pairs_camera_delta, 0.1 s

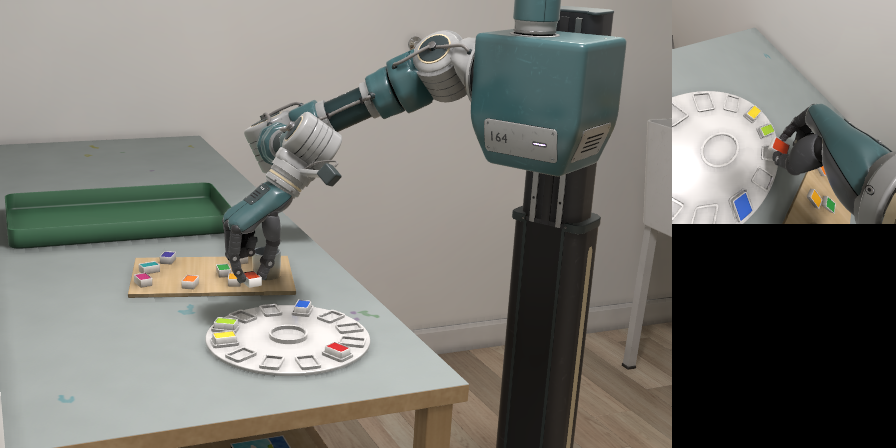R -130 75 1468, -3 95 30, -89 11 -44, 8, tips 15 30 125, 15 63 126, 7 43 69, -10 40 61, -21 40 56. Base. Camera 601, 3 -95 -30

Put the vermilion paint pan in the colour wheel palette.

position x=+33 y=+16 z=-50 rotation rx=-0.1 ry=+2.4 rz=+0.7 grip=-8 thumb thumb_x=+2 thumb_y=+7 thumb_z=-1 index index_x=+1 index_y=-6 index_z=-1 middle middle_x=+0 middle_y=+0 middle_z=-1 ring ring_x=+0 ring_y=+1 ring_z=-1 little little_x=+0 little_y=+0 little_z=-1 | base forward=+0 left=+0 turn_left=+0.0
